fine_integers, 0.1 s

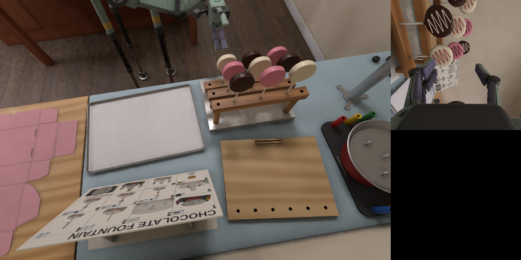R 620 401 223, 100 1 -1, 1 3 100, 85. Base. Camera 1156 245 694, -40 2 -92, 14 99 -4
62008,40074,22273,11834,12374,11910,8486,0,0,0

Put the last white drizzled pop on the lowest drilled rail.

done
